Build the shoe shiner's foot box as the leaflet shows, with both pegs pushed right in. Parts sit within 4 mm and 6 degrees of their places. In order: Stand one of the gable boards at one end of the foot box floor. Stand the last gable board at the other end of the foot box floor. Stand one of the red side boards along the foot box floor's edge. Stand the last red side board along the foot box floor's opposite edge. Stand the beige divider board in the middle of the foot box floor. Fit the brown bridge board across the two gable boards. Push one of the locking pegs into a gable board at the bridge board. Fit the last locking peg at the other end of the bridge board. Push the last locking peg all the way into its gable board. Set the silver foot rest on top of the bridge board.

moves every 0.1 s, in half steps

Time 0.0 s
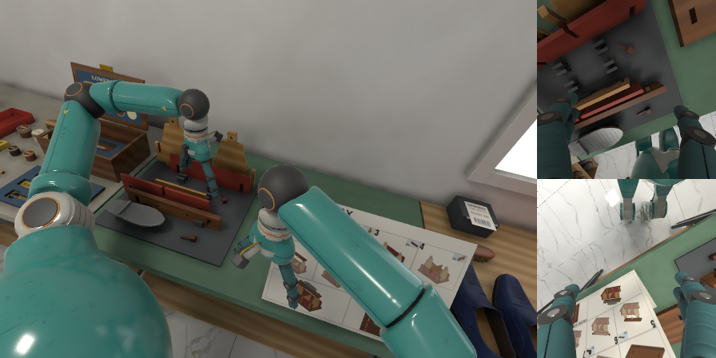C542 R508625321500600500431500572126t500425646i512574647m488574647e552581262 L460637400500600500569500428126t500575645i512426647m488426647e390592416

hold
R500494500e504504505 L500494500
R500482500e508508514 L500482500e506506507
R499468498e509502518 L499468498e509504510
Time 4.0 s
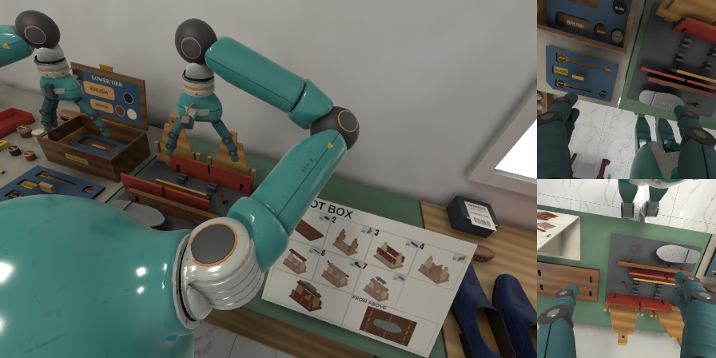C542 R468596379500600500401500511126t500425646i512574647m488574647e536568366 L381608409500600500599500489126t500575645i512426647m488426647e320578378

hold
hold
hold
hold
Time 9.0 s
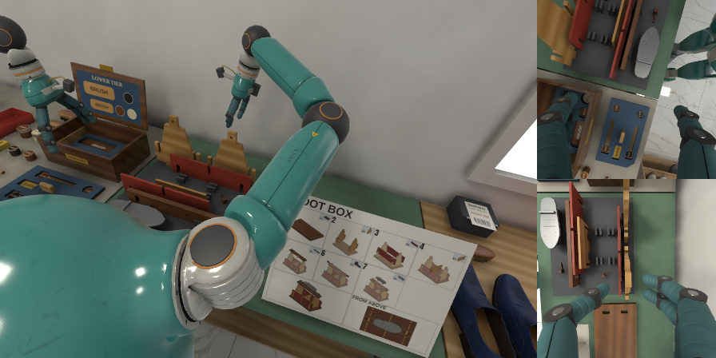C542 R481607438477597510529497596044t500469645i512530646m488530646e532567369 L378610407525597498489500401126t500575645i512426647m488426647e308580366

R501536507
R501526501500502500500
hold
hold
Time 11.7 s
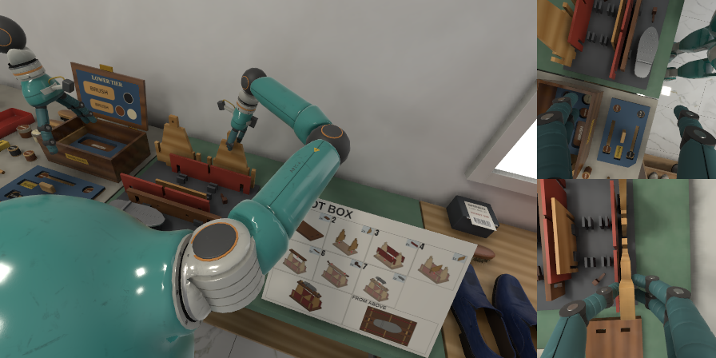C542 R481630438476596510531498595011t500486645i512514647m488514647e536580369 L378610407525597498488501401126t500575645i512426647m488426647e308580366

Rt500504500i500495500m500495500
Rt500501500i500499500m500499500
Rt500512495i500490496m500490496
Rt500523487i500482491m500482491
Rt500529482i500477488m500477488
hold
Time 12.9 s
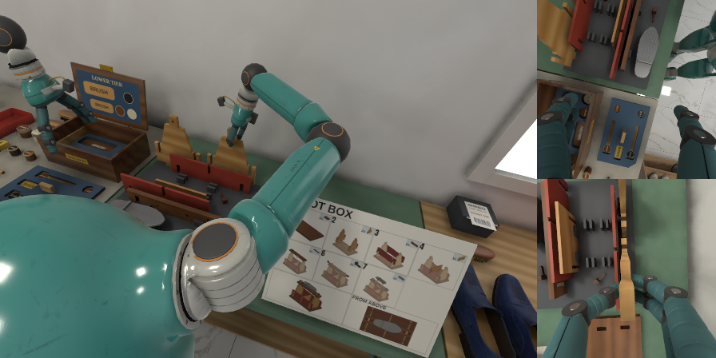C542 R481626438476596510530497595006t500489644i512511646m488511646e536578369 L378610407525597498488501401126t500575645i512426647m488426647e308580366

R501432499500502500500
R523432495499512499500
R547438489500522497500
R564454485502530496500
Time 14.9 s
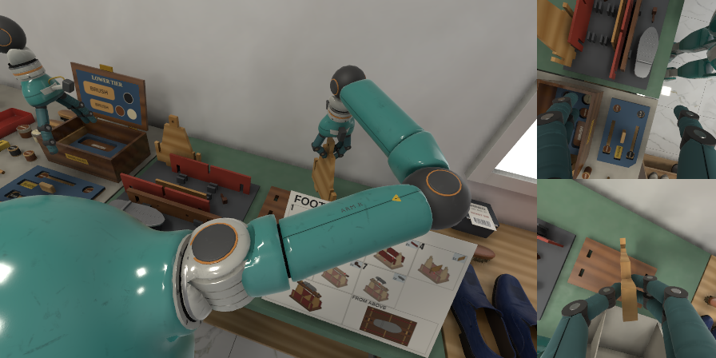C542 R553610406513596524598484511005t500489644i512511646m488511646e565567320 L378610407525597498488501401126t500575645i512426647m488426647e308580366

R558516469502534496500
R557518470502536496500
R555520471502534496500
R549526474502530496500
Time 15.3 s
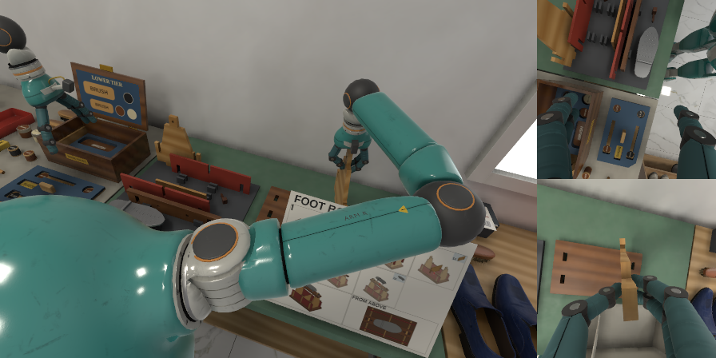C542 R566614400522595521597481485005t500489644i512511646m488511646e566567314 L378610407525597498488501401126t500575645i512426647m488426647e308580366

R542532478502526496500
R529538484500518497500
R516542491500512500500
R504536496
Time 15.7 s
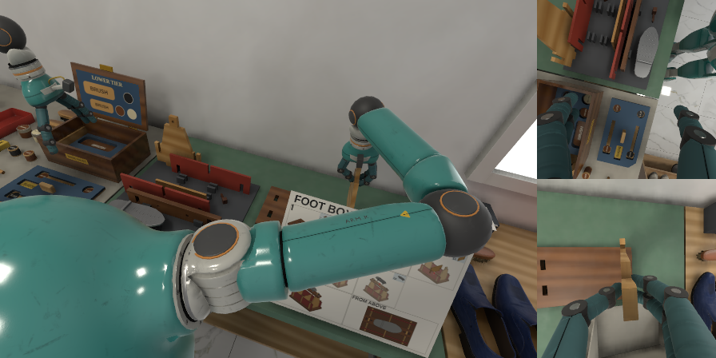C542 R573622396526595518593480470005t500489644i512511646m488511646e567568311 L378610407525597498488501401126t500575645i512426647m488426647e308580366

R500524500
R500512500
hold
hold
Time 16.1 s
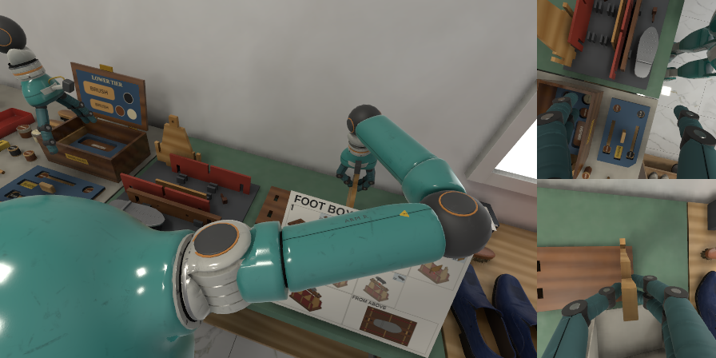C542 R573626396526595518593480470005t500489644i512511646m488511646e567568311 L378610407525597498488501401126t500575645i512426647m488426647e308580366

hold
hold
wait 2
R497504500500500494500
R494510500500502492500t500527484i500476488m500476488
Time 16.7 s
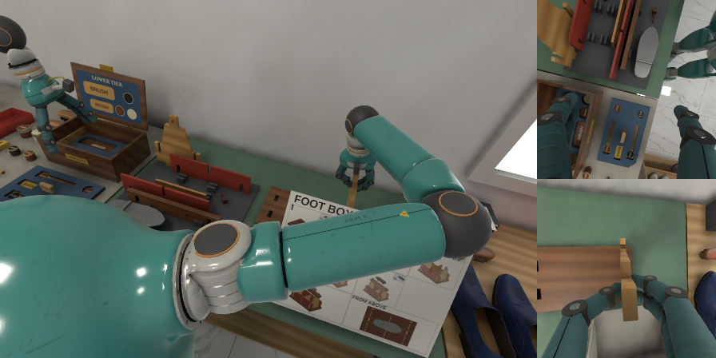C542 R573627396528594518593478470005t500489644i512511646m488511646e567568311 L378610407525597498488501401126t500575645i512426647m488426647e308580366

R496512501
R499510501
R499510501
R497508500
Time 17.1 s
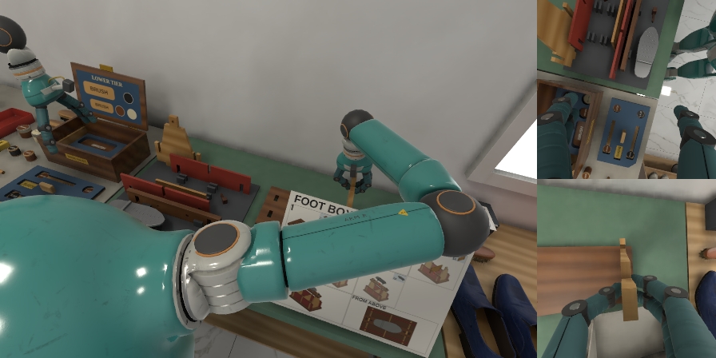C542 R572629396530594517592477469005t500489644i512511646m488511646e567569312 L378610407525597498488501401126t500575645i512426647m488426647e308580366

R496504501
R496500501
R496500501501500501500
R497500500501500504500
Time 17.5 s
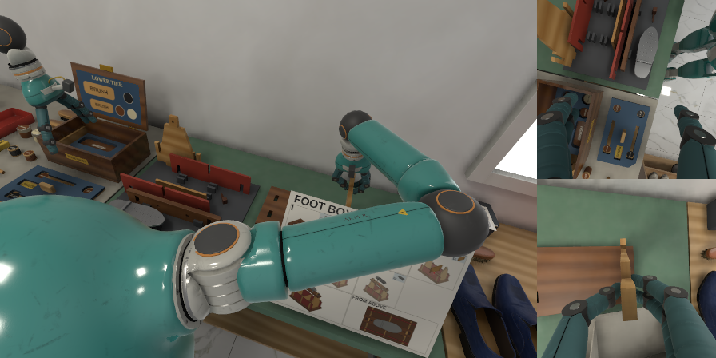C542 R571630396529594518592478469005t500489644i512511646m488511646e567569312 L378610407525597498488501401126t500575645i512426647m488426647e308580366

R507500496502500509500
R520502492502500511500
R527504491504500513500
R524504491505500512500
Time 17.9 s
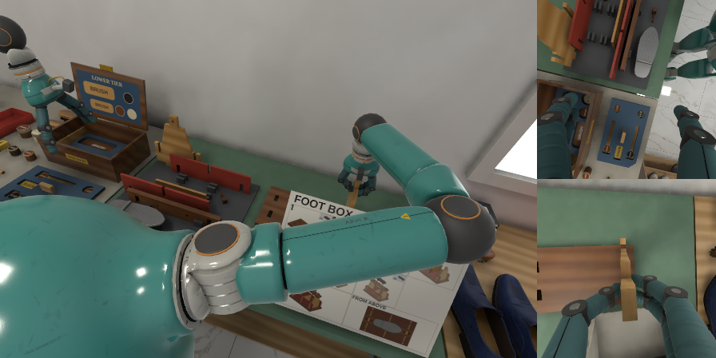C542 R575630395521596520594486468005t500489644i512511646m488511646e567569309 L378610407525597498488501401126t500575645i512426647m488426647e308580366

R514500495504500507500
hold
hold
R500500500
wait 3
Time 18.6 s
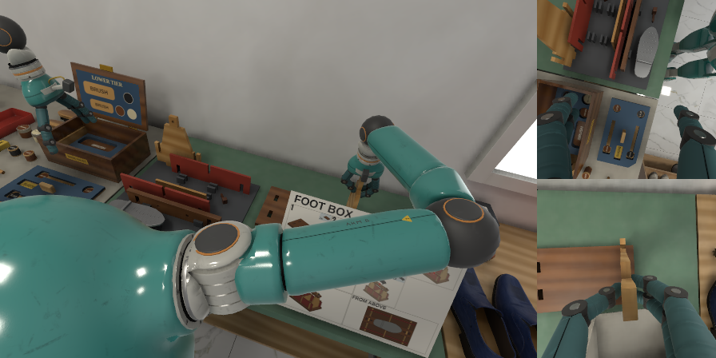C542 R577631395519596521594489468005t500489644i512511646m488511646e567568307 L378610407525597498488501401126t500575645i512426647m488426647e308580366

R506504497501500504500
R513508496502500509500
R513508496502500509500
R510508496
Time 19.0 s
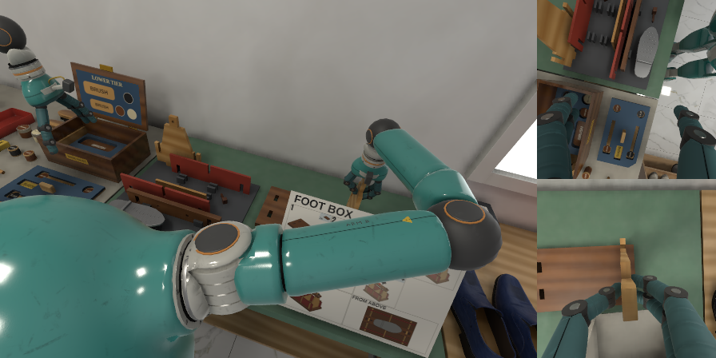C542 R578632394514596522595493468005t500489644i512511646m488511646e567568306 L378610407525597498488501401126t500575645i512426647m488426647e308580366

R504506499501500501500
Rt500521489i500482491m500482491
Rt500507497i500493498m500493498
Rt500499500i500501500m500501500
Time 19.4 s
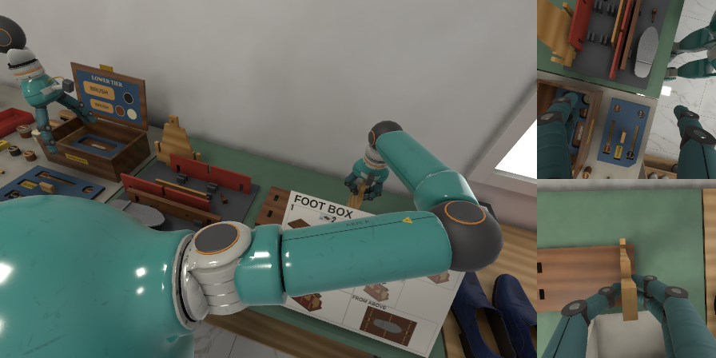C542 R579633394514596523595494468007t500488645i512512647m488512647e567568306 L378610407525597498488501401126t500575645i512426647m488426647e308580366

Rt500498500i500502500m500502500
Rt500497500i500503500m500503500
Rt500496500i500504500m500504500 L500500500
Rt500488500i500511500m500511500
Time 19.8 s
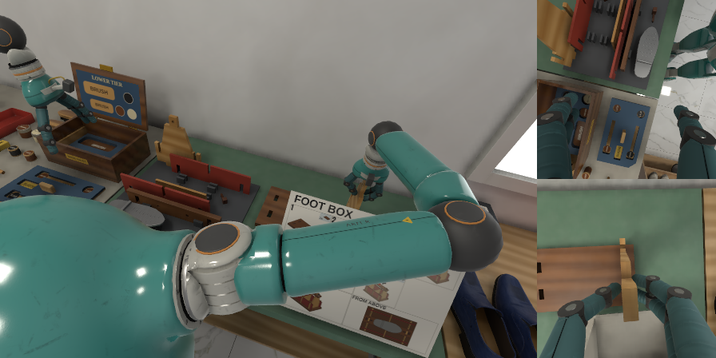C542 R579633394514596523595494468016t500483645i512516647m488516647e567568306 L378610407525597498488501401126t500575645i512426647m488426647e308580366

R500500500t500490501
hold
hold
Rt500499500
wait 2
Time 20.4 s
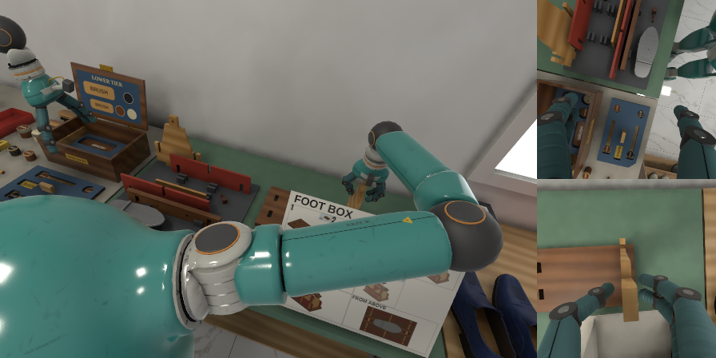C542 R579633394514596523595494468033t500474645i512525647m488525647e567568306 L378610407525597498488501401126t500575645i512426647m488426647e308580366

R500478500
R500456500
R500440500
R500434500t500496500i500504500m500504500
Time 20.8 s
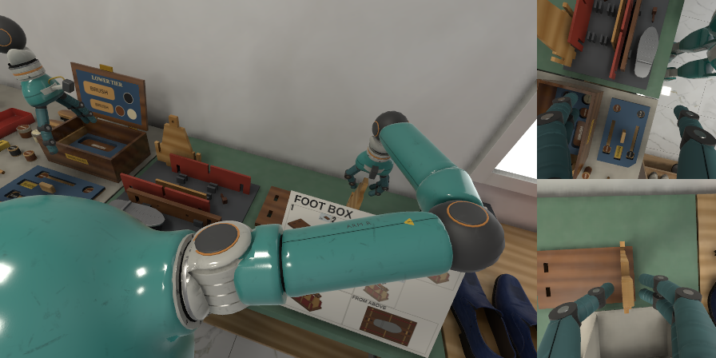C542 R579625394514596523595494468033t500474645i512525647m488525647e567568305 L378610406525597498488501401126t500575645i512426647m488426647e308580366

R496432504500498500500t500494500i500506500m500506500
R485434508500494500500i500505500
R455448519501486501500
R425462530503478503500
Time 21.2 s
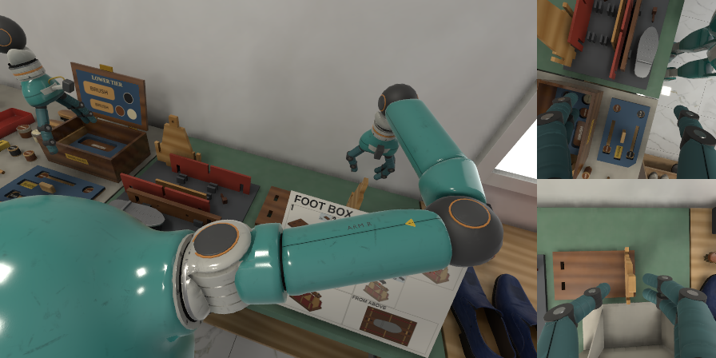C542 R574611396512596525596495473044t500469645i512530647m488530647e566567307 L378610406525597498488501401126t500575645i512426647m488426647e308580366

R409478537504472504500
R406486539504470504500
R405494538506470503500e494496538
R403496539506470503500e492494539
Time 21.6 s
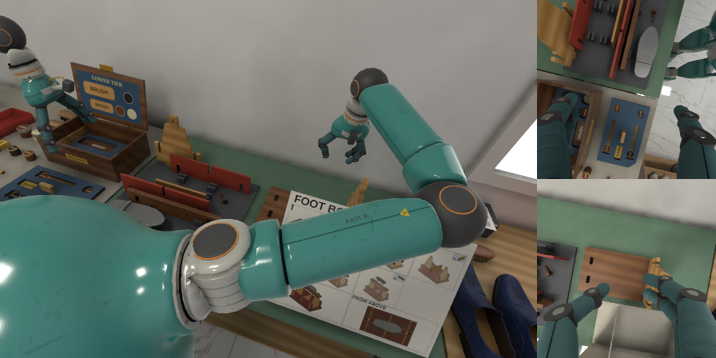C542 R554607404504596529600498495045t500468645i512530647m488531647e566567315 L378610407525597498488501401126t500575645i512426647m488426647e308581366

R405494538504472504500e491494543
R406496539504472504500e489496548
R405494541506470503500
R405496538506470503500
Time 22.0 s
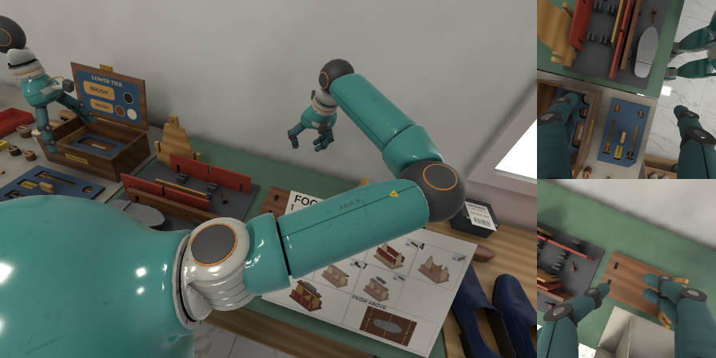C542 R533606413495595532599500517045t500468645i512530647m488531647e563566325 L378610406525597498488501401126t500575645i512426647m488426647e308580366

R405494538504470504500
R406496539504470504500
R406496539506470503500
R406494539506470503500e469498558
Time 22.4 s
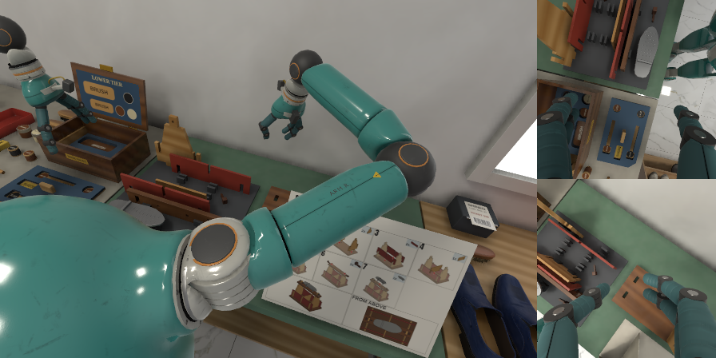C542 R511605421485593533592501539045t500468645i512531647m488531647e558566339 L378610407525597498488501401126t500575645i512426647m488426647e308580366

R406494539504472504500e465494562
R406494539504472504500e460496560
R405496541507470505500
R405494541507470505500
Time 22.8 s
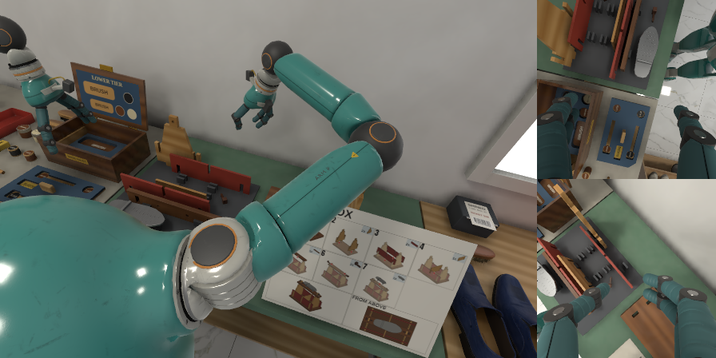C542 R490604430475592532581502558045t500468645i512531647m488531647e550566352 L378610407525597498488501401126t500575645i512426647m488426647e308581366

R406494539506470503500
R406496539506470503500
R405496541504472504500
R406494539504472504500
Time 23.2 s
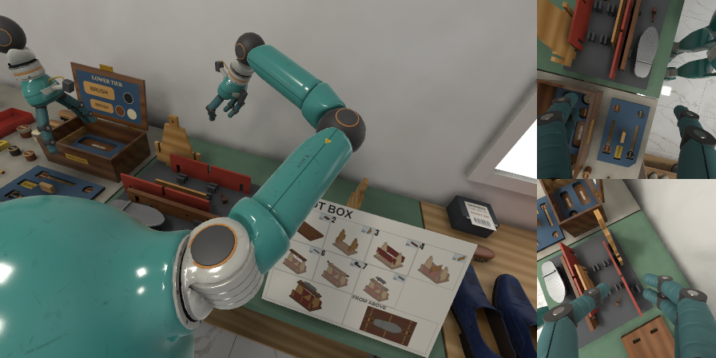C542 R469603438466590528566502575045t500468645i512531647m488531647e537568366 L378610406525597498488501401126t500575645i512426647m488426647e308581366

R406494539506470503500e427500548
R406494539506470503500
R405496541506472503500
R407504541506472503500
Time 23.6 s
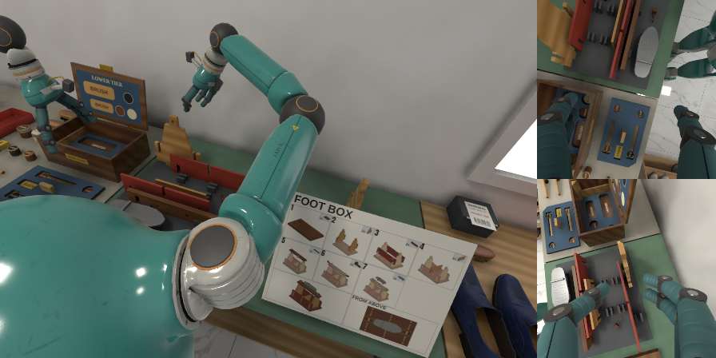C542 R448602447458588522548501588045t500468645i512531647m488531647e518569377 L378610406525597498488501401126t500575645i512426647m488426647e308580366

R415508537506474503500
R428514531506478503500
R449526522504486502500
R471534513504492502500
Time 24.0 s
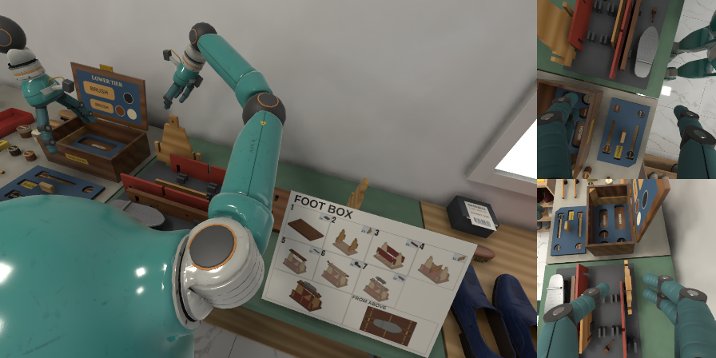C542 R432605453453587517533499595045t500468645i512531647m488531647e501572382 L378610407525597498488501401126t500575645i512426647m488426647e308580366

R490534507
R499524501
R501512499500500500500
hold
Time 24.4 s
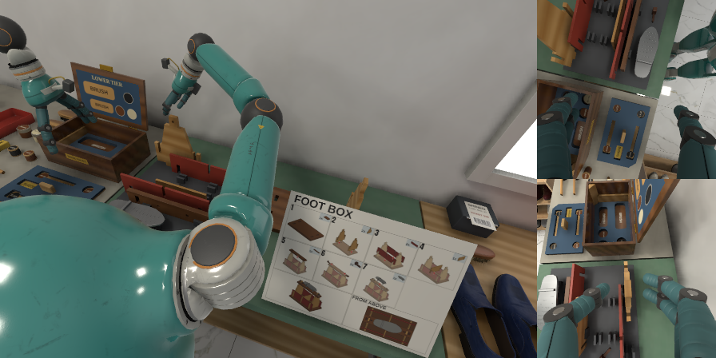C542 R431610454452586517531498595045t500468645i512531647m488531647e501576383 L378610407525597498488501401126t500575645i512426647m488426647e308580366

hold
R500500500
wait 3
R500520500
R501540501t500504500i500496500m500496500
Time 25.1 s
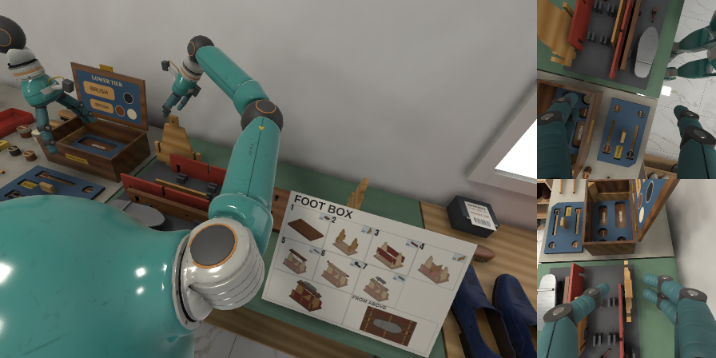C542 R431613454453586517531498595045t500468645i512530647m488531647e501576383 L378610406525597498488501401126t500575645i512426647m488426647e308580366

R503550503497500500500t500505500i500495500m500495500e507518502
R501548501t500505500i500495500m500495500
R500548500500500500500t500505500i500495500m500495500
R499546499t500501500i500499500m500499500
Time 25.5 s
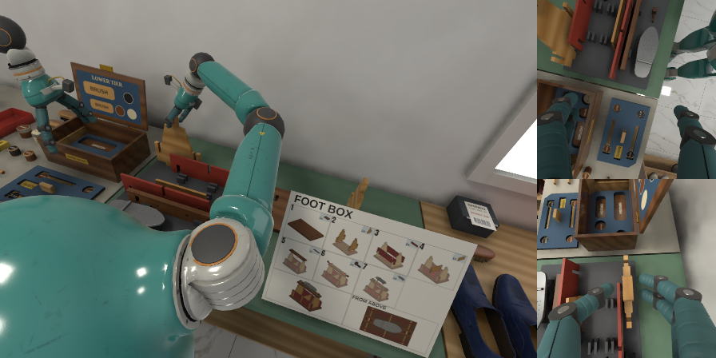C542 R431624454453586517531499595033t500475645i512524647m488524647e503581384 L378610406525597498488501401126t500575645i512426647m488426647e308581366

R500546500t500508498i500493499m500493499
R500540500t500502500i500497500m500497500
R500522500t500508498i500494498m500494498
Rt500499501i500501500m500501500
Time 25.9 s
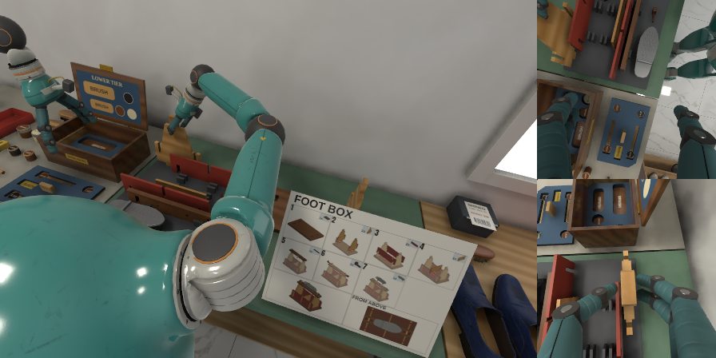C542 R431631454453586517531499595022t500481644i512520646m488520646e504586384 L378610407525597498488501401126t500575645i512426647m488426647e308581366

Rm500501501
Rt500501501i500498501m500498501
Rt500504501
Rt500505500i500496500m500495500
Rt500505500i500495500m500495500
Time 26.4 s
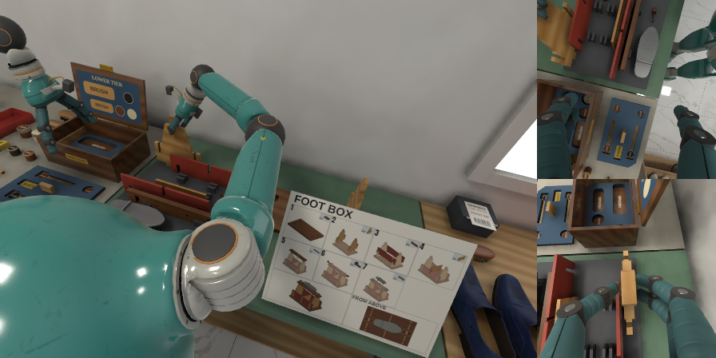C542 R431630454453586517531499595019t500482646i512518646m488518647e504586384 L378610407525597498488501401126t500575645i512426647m488426647e308581366

Rt500506500i500495500m500495500
Rt500505500i500495500m500495500
Rt500505500i500495500m500495500
Rt500501500i500499500m500499500
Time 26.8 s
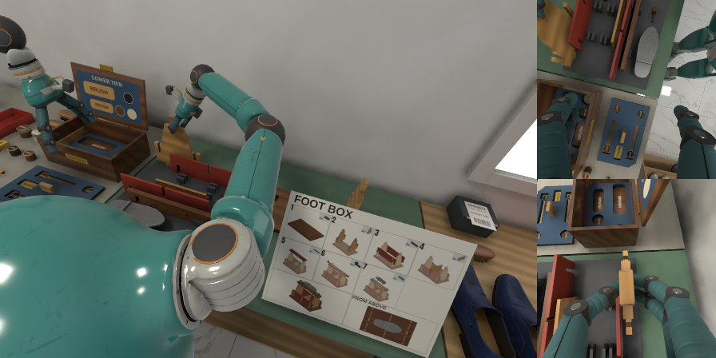C542 R431630454453586517531499595009t500487646i512513647m488513647e504586384 L378610406525597498488501401126t500575645i512426647m488426647e308581366

R500502500t500512494i500492496m500491496
Rt500523487i500483492m500483492
Rt500530481i500477488m500477488
Rm500477488
Rt500528483i500477489
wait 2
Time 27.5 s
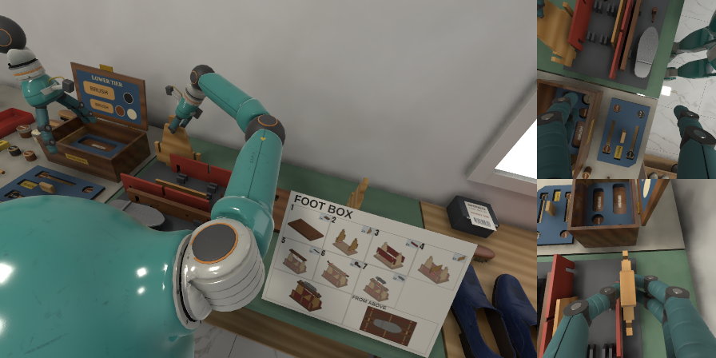C542 R431631454453586517531499595006t500490645i512512646m488512646e504586384 L378610407525597498488501401126t500575645i512426647m488426647e308581366

R500478500
R500454500
R500436500
R504430499500502500500
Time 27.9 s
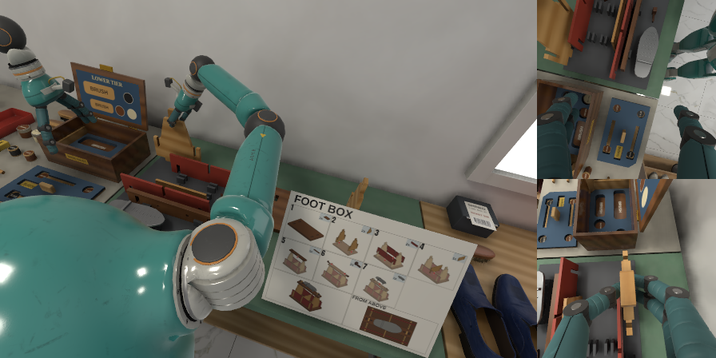C542 R431623454453586517531499595006t500490645i512512646m488512646e503582384 L378610407525597498488501401126t500575645i512426647m488426647e308581366

R527430494499510501500e522458488
R554436488499522501500
R576448482498530504500
R586462479498534504500
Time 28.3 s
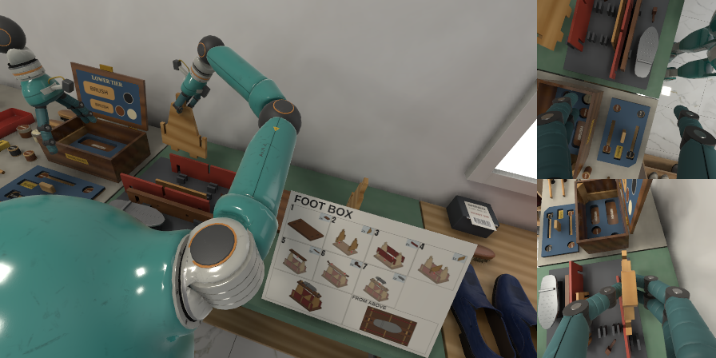C542 R441609452454586523544500590006t500490645i512512646m488512646e513574380 L378610407525597498488501401126t500575645i512426647m488426647e308580366

R587472477498534504500
R585478474497534506500e581480456
R585482469496536504500
R585484463497536503500
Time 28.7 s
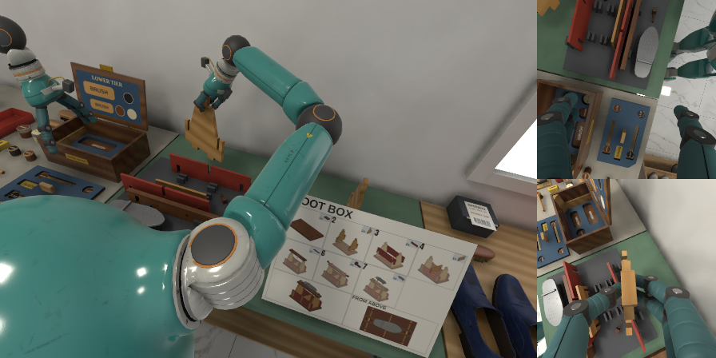C542 R460604446459585533567503574006t500490645i512512646m488512646e532570370 L378610407525597498488501401126t500575645i512426647m488426647e308581366

R584488456498536504500
R583494452497534506500
R582496447496534504500
R581498443497536503500e557482426
